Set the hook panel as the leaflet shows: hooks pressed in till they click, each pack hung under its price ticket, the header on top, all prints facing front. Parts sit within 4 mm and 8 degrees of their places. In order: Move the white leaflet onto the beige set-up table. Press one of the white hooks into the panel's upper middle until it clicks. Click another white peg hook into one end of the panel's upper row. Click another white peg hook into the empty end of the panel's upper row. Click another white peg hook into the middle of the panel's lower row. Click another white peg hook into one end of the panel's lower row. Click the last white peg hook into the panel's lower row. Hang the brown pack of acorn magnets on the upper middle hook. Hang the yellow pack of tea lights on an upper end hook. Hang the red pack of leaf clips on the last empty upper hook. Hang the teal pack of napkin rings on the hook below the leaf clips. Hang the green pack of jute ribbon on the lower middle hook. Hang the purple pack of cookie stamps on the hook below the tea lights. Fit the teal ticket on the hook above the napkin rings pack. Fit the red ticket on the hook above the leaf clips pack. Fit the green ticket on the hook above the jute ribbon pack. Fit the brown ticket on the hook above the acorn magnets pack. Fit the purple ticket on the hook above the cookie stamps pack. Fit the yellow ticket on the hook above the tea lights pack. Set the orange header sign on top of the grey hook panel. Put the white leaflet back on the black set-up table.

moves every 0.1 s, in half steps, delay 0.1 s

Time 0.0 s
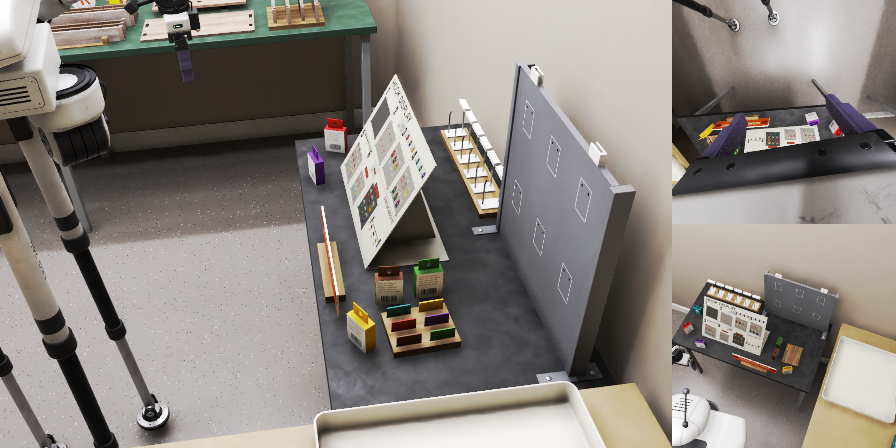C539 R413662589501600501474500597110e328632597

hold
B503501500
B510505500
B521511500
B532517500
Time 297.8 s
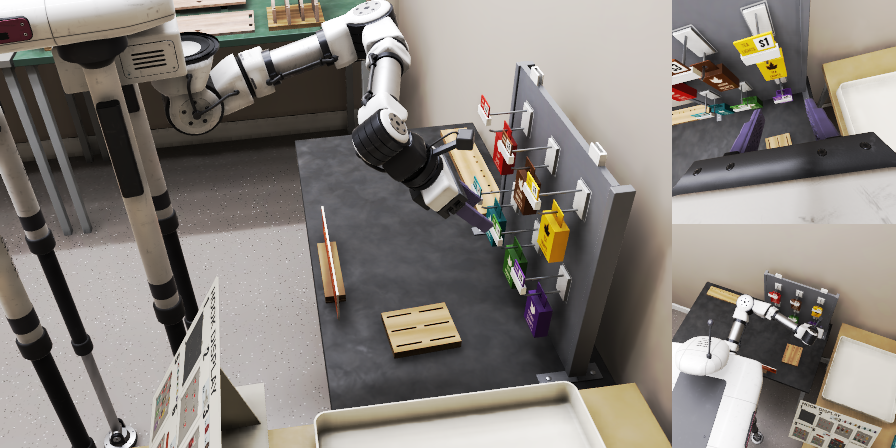C539 R556673466570571509512500401058e517630550

B511480500
B506489500
hold
hold
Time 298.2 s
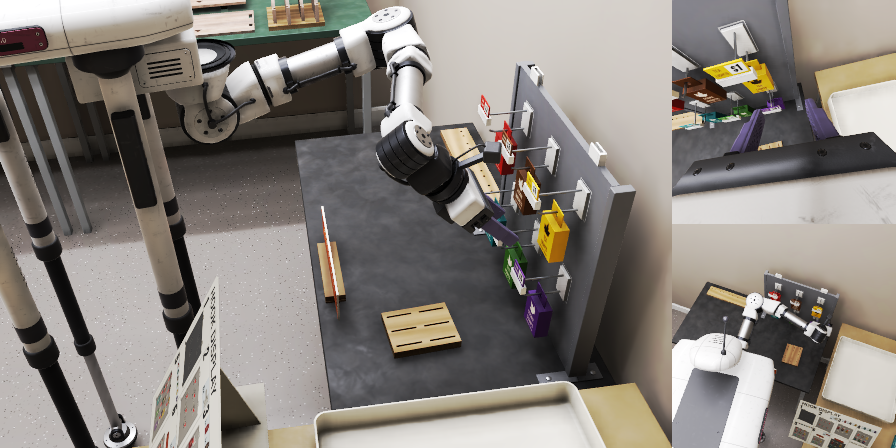C539 R562674460570571509512500401058e521630545

hold
hold
hold
R498500493503502503493
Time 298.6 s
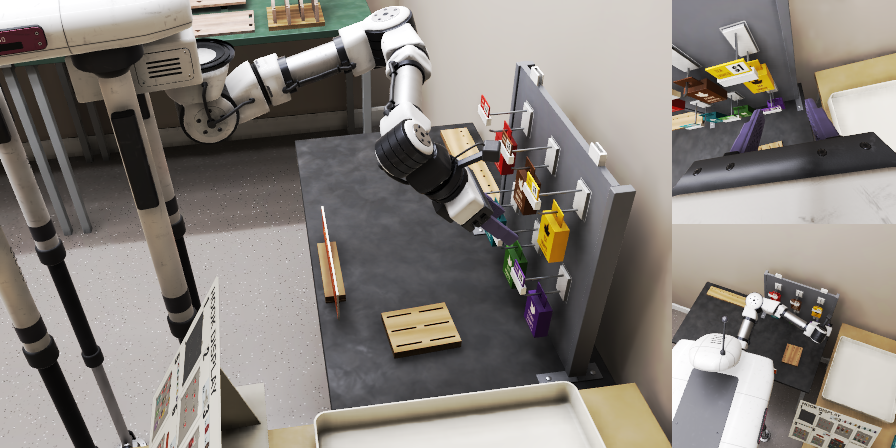C539 R561673460570570509512500401058e521630545

R496500486506506508500
R494502473510510514500
R491504463515514520493
R489508456520520522500
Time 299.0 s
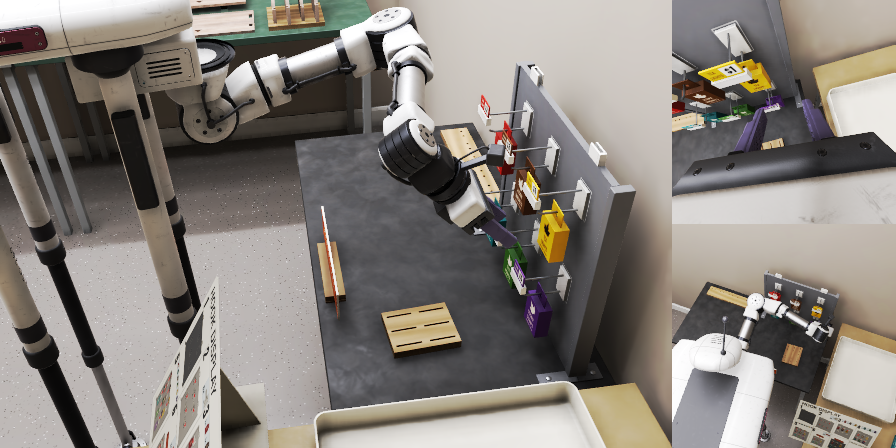C539 R560674456566575509507506400045e522630540

R489512456522522522493
R492520461523526520500
R496528467522528516493
R499540477522530509500
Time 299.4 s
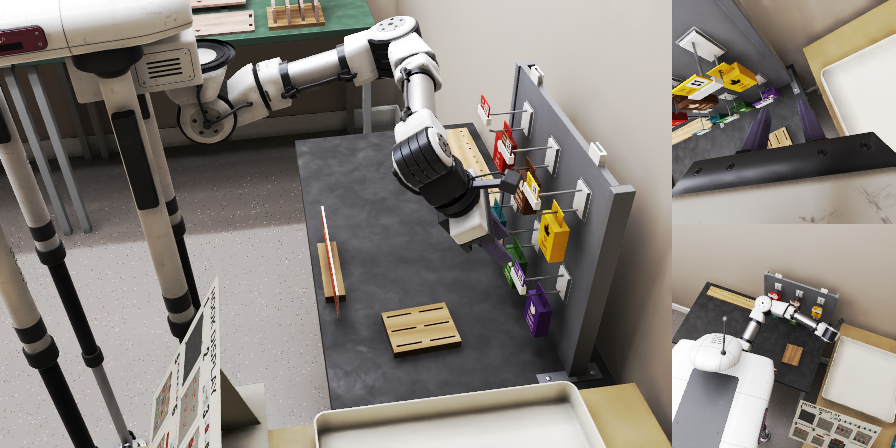C539 R558677448556582511489521403032e523631531

R503550486520532504500
R506562500518534497500e503514509
R513568513514536490500e503514524
R515576524509536484500
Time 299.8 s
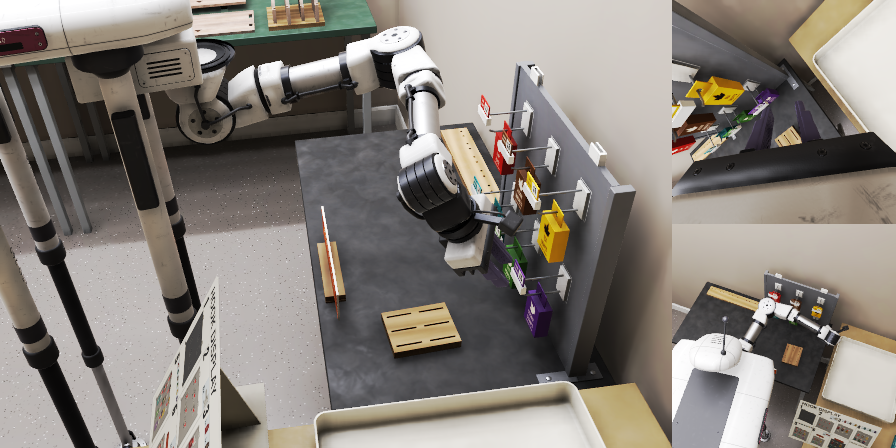C539 R559688446557581510467534412031e523634531

R517578531507534479500
R518580540504530476500
R521580545501528473500
R522580549497528472500
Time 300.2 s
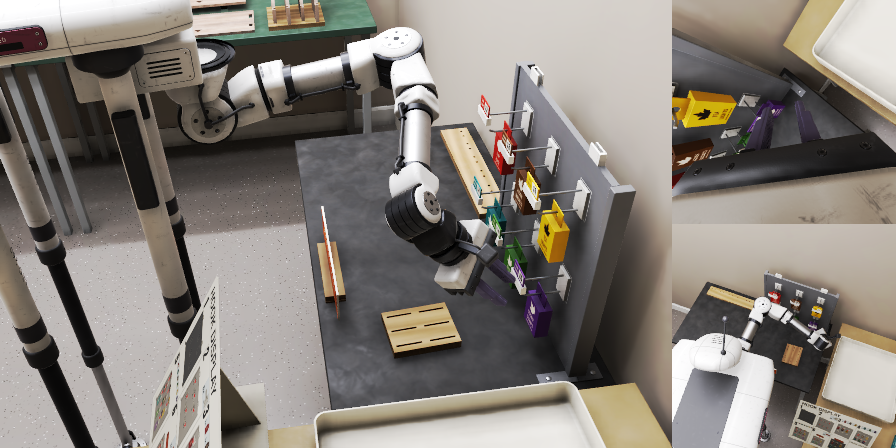C539 R563703453570571499455544423031e523640542

R519578551495528471500
R516578554492528472500
R511576556492528472500
R502576564494530475500
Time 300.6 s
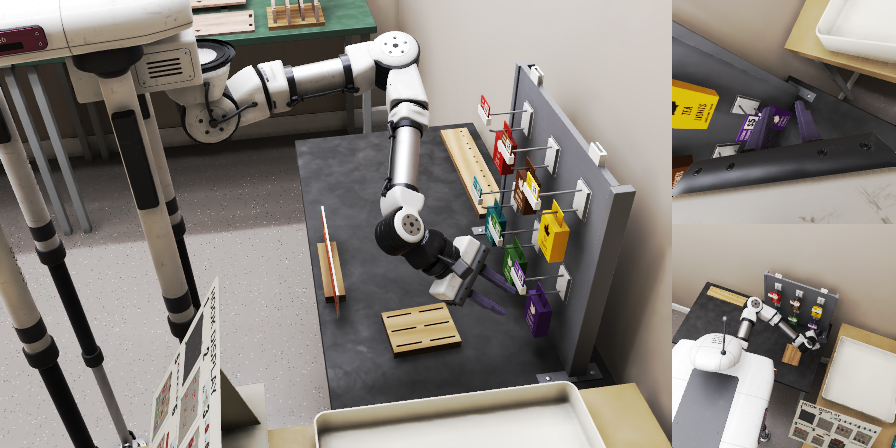C539 R567719463581556483450551430031e521649557

R494574570493532477500
R481570576494532481500
R468562578494532485500
R454554580494532492500
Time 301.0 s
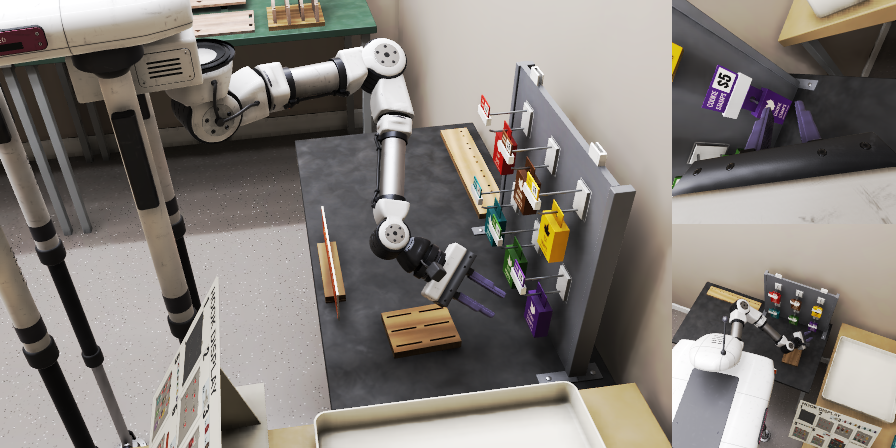C539 R565734478583542463444557440031e512658576

R445546583496530499500e411528614
R432536583498528506500e402514611
R424524582499526510500
R419514578501524515500
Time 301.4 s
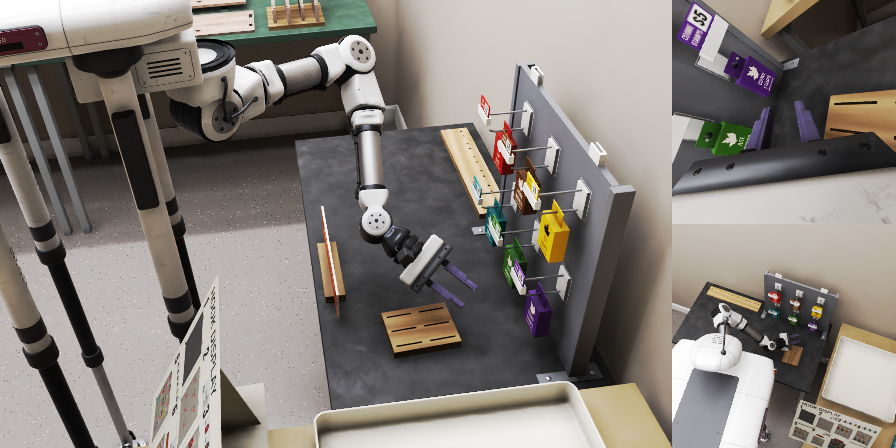C539 R553743495574541446433556451031e494661597

R415508577502522520500
R410500573503520522500
R408496573504518525500
R405488570506516527500
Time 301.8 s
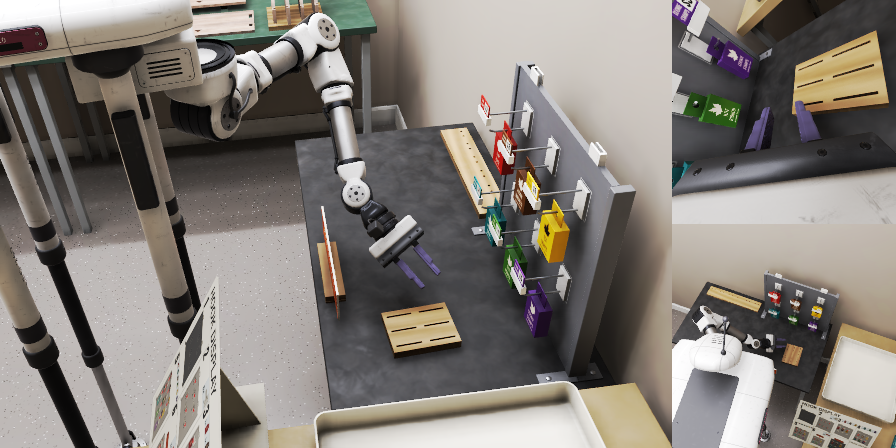C539 R535745510559551437420546463031e475651609

R406484568505516529500
R405480565506516532500
R403480565506514532500
R403478565507514530500
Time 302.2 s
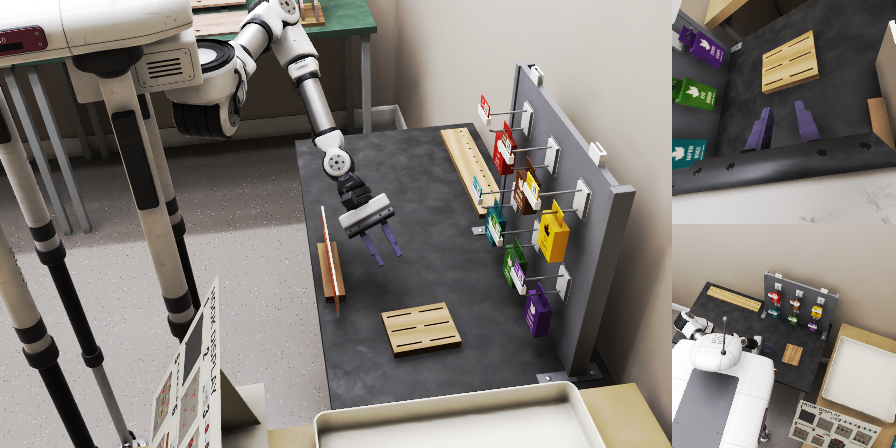C539 R515742524540564434408530474031e451641616

R403480565507514530500
R408480562507514530500
R415482554508514528500
R434494535505510523500
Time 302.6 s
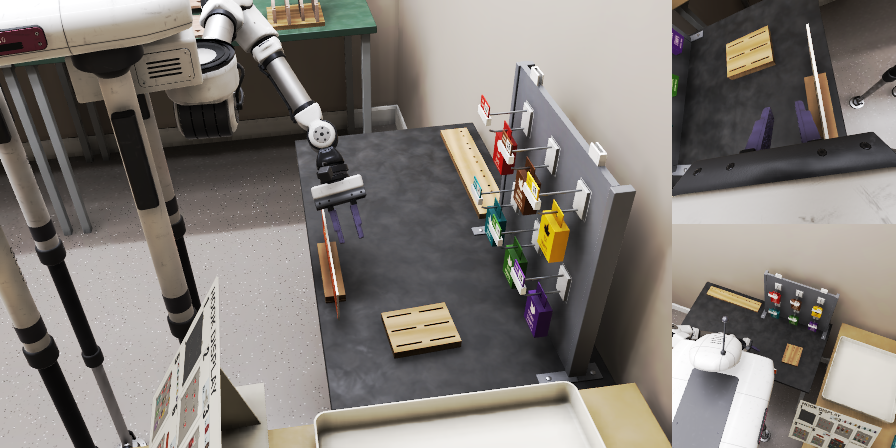C539 R495738537520574435402511483031e430634616

R454510516503508516500e486494497
R478520497501504509500e509510503
R492522487501502504500e524514504
R499514489
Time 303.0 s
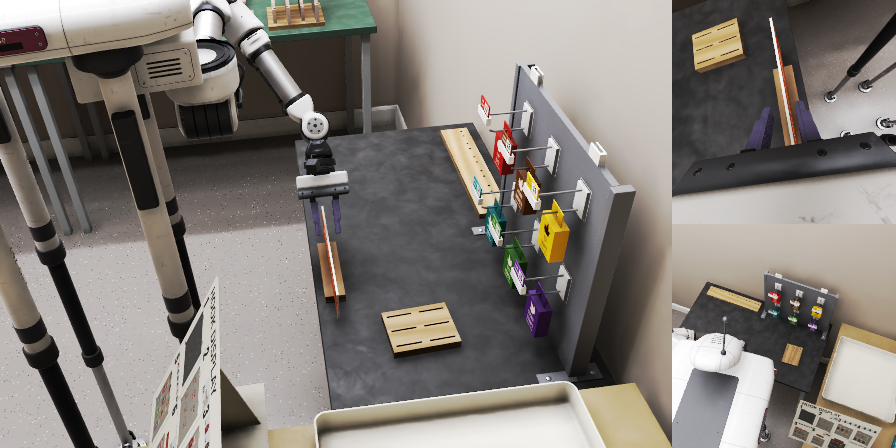C539 R487740539509576436401502488031e430634616

R501506496
hold
hold
hold
R500510494
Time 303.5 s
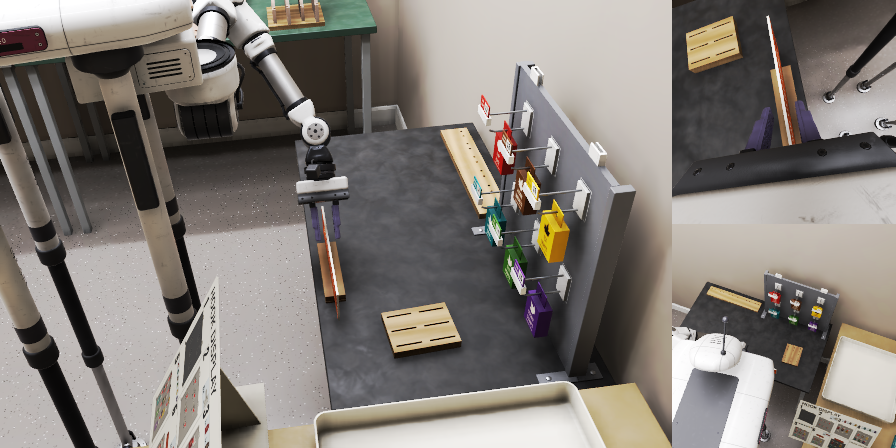C539 R487742538509577436401501488031e431634616

R503518486
R503528478502502501500
R503534473
R502532475
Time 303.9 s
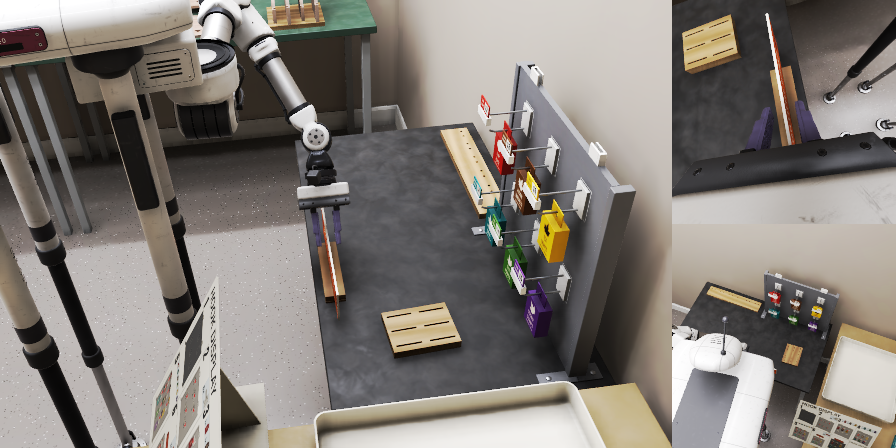C539 R487746535508577437401501489031e439637617

R503524480
R501512490
hold
R500500500
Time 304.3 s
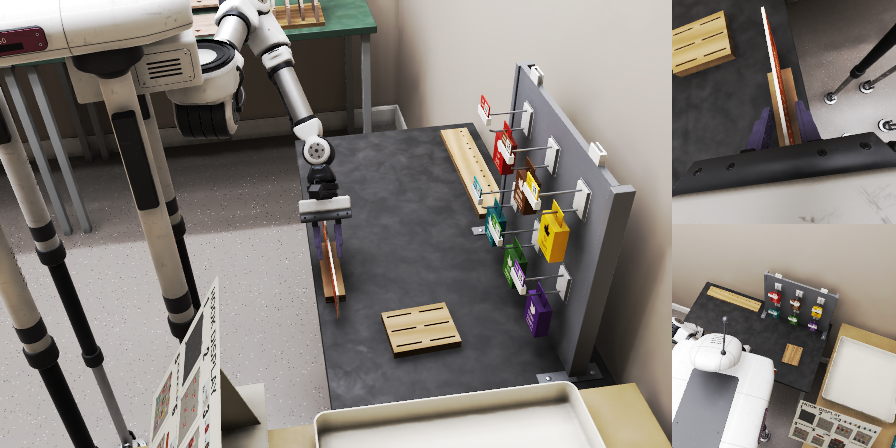C539 R488750532508577437401501489031e445639617

R500500500500500500469
hold
hold
hold
hold
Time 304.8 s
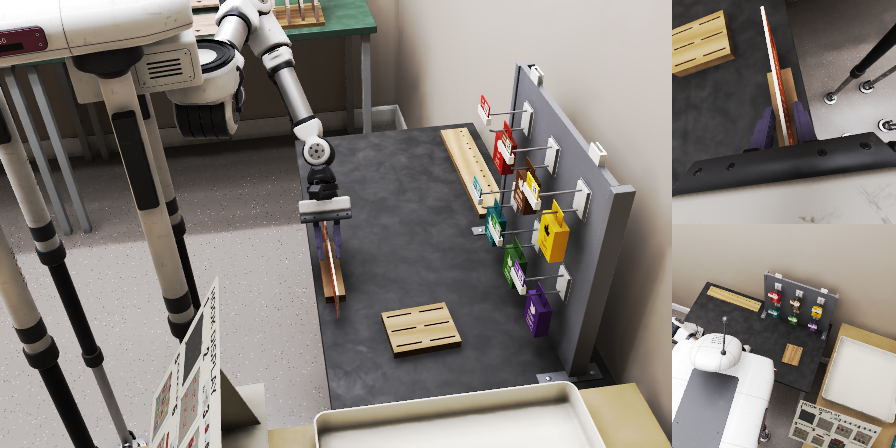C539 R488750532508577437401501489011e445639617

hold
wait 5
R499502502
hold
hold
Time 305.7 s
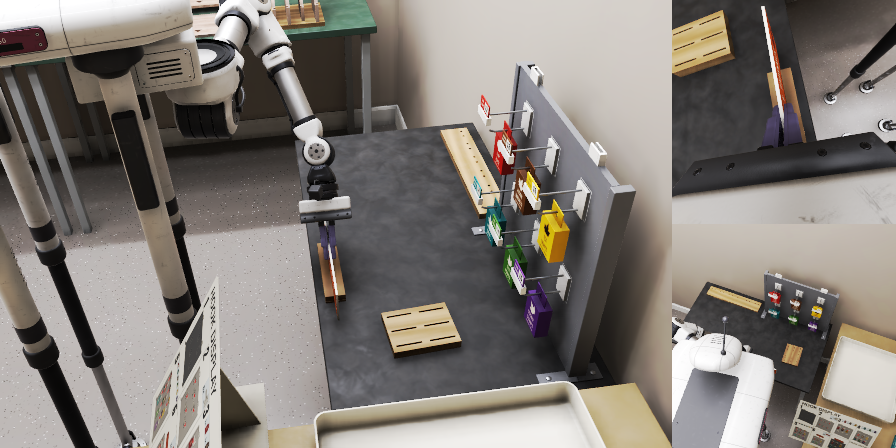C539 R488750532508577437401501489003e445639617

R500488500
R502474501
R505458497498500499500
R511448493494502498500
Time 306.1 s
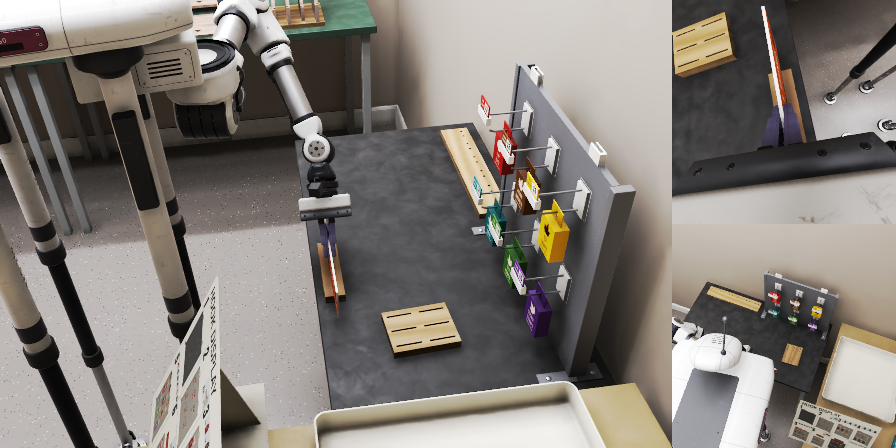C539 R488747532508577437401501489003e442635616

R532442485489506496500
R555438474481512494500
R572432467475516492500
R582426464472516491500
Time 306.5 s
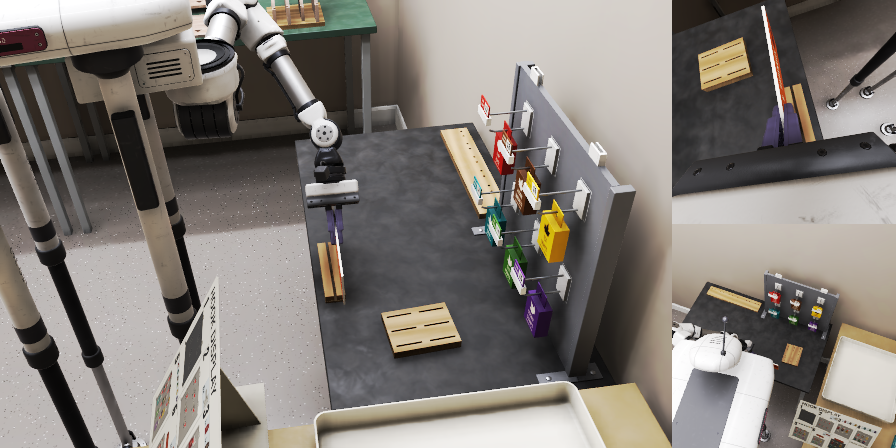C539 R495735528506571430400503494003e437641618

R585422465474516489500
R585422465476514490500
R584420469480514491500
R582416470484512492500
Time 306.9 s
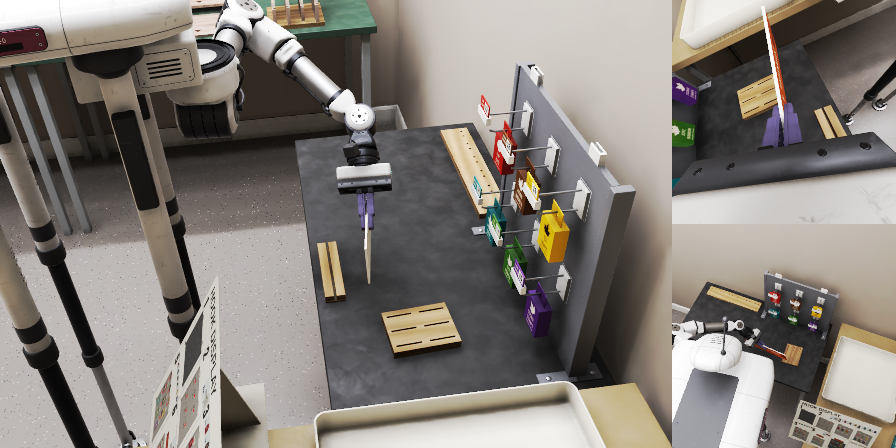C539 R512719521502557418401510504003e445652618

R578414473489510494500e565494490
R575414477496508494500
R571410482501506496500
R568408485505504497500
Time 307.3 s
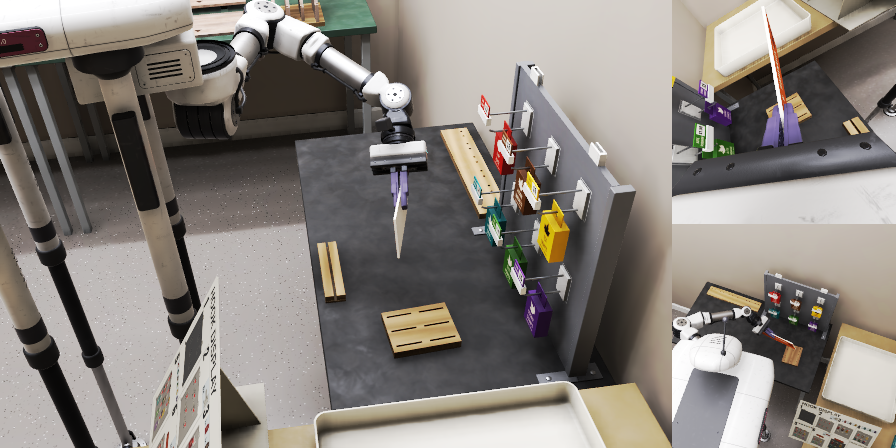C539 R528701516498553415402514511003e458648615

R565406490511500497500
R561404495519498500500e546404469
R554402501529494501500
R547402505535492503500e532388454
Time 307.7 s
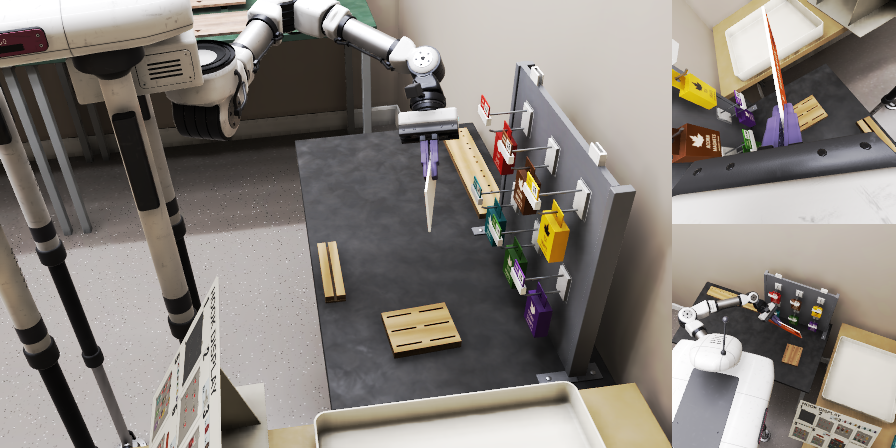C539 R541682515498561421402513513003e468630609

R546404507537490504500e531422458
R548404508536488506500e539450460
R554404508534488505500e549468460
R560406503530488506500e561482455
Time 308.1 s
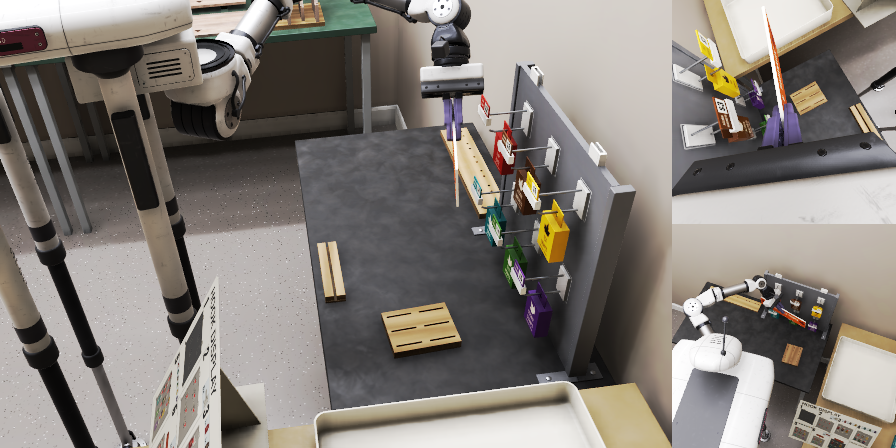C539 R550662516501579439401507508003e476617601

R568408497522486505500e573500453
R577414492511486504500e580516449
R587424487501486503500e582518443
R595434481493486502500e574508436
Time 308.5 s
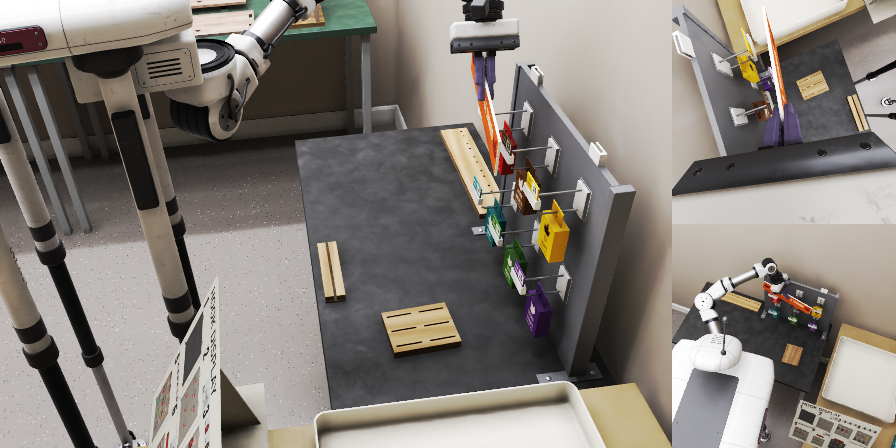C539 R564643515503586449400503499003e491619590

R597446475483488501500
R593460474479490499500
R586482482481492500500
R577498492490494499500
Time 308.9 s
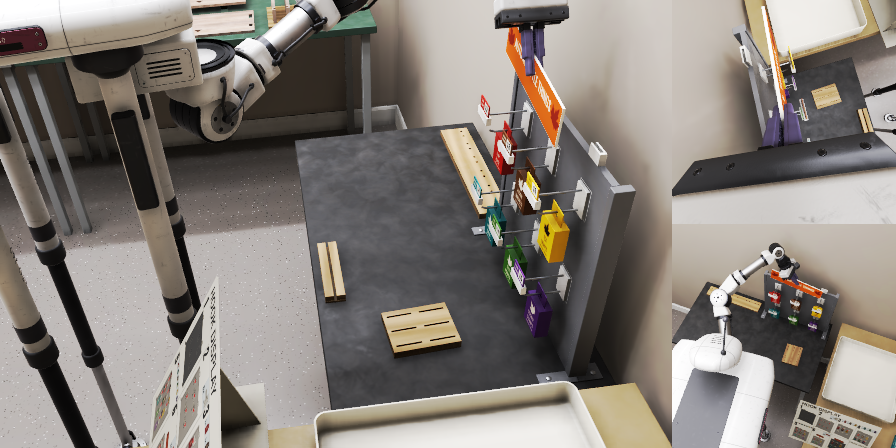C539 R582633511506580440400501492003e504621577

R559510499
R539512503501498498500
R520510503
R508504503
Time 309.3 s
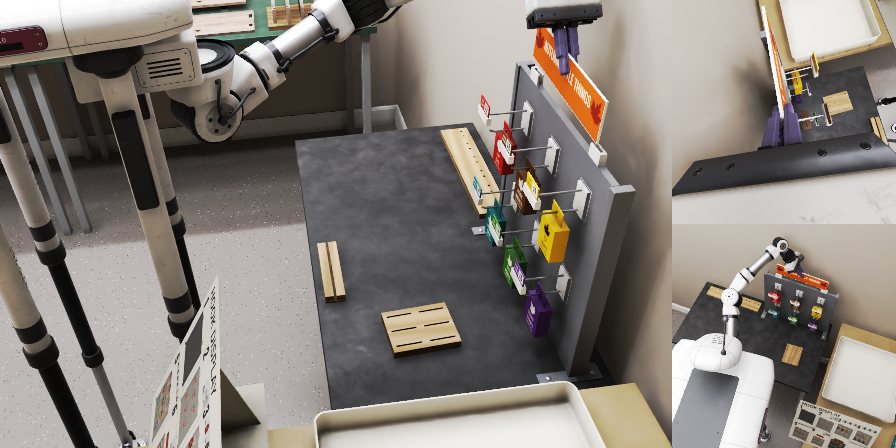C539 R593634511507578438401501489003e509622570

hold
hold
hold
R502506501502500501500
R503512499
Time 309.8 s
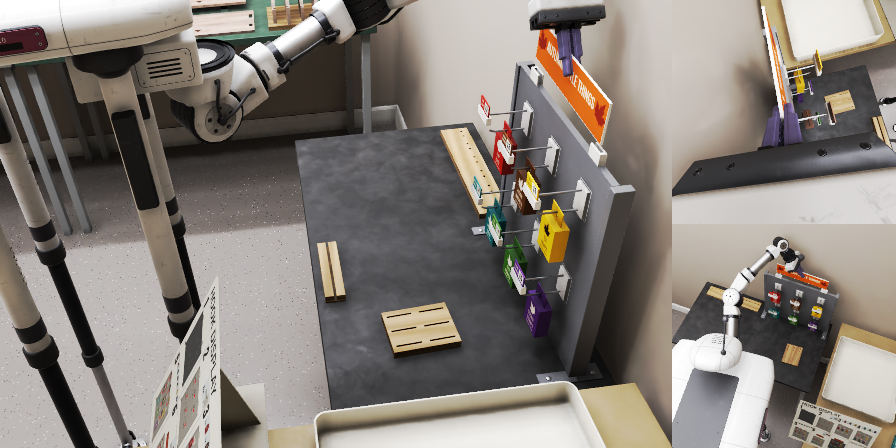C539 R594635511508579439401501489003e509622570

R503514499
R502512501
R502508501500498500500
hold
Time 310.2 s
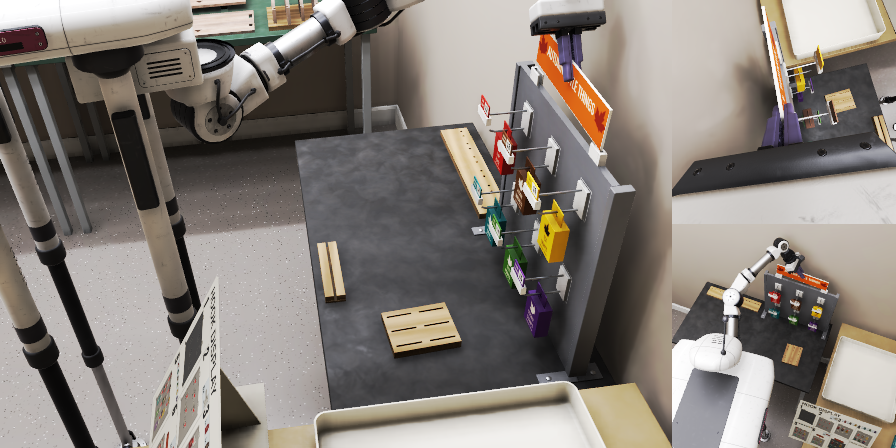C539 R594637511508579439401501489003e509623571

R503500499
R503500499
R501504496
R499508496
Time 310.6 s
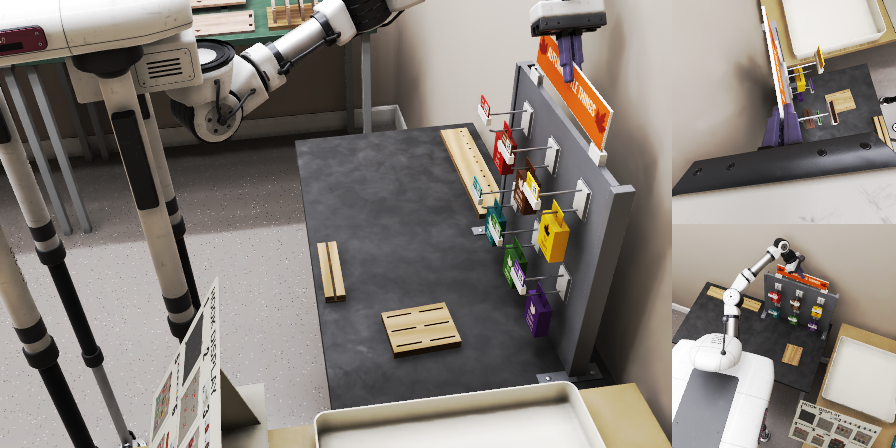C539 R594637510507579439401501489003e509623570

R499508497498498499500
R501506498496500501500
R502504501
R502504501
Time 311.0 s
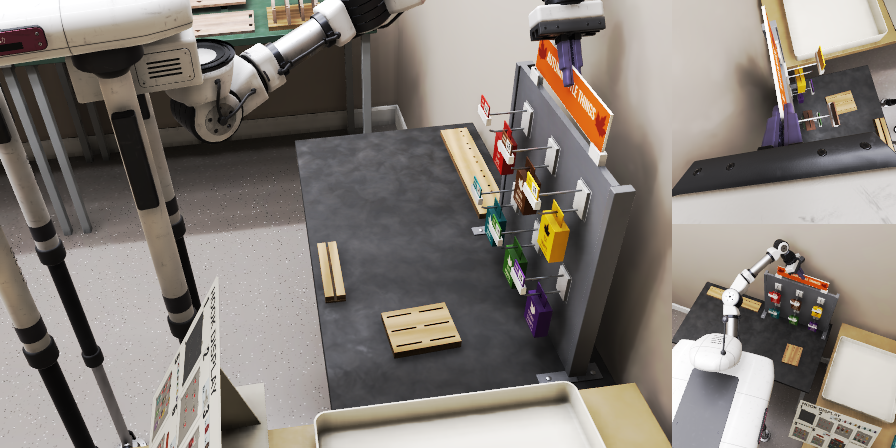C539 R594639510507578438401500488003e509625571

R503504499501502498500
hold
R502504501498502499500
R500508500496500499500
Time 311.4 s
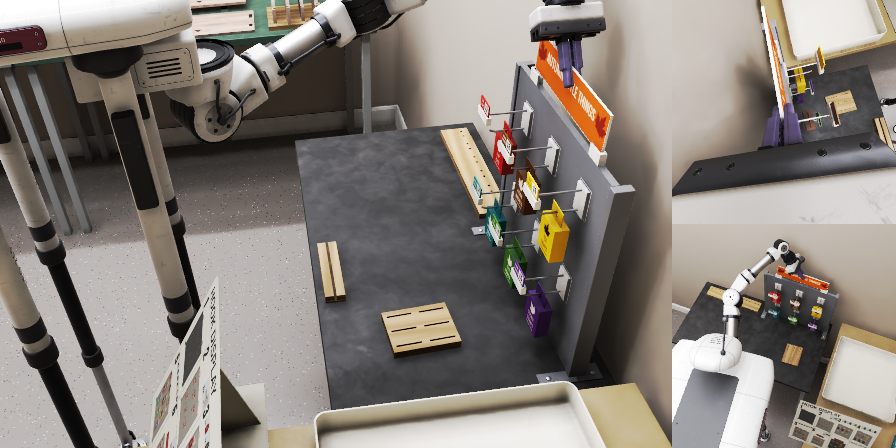C539 R594639510507578438401500489003e509625571

R499510502
R499510502496500499500
hold
hold
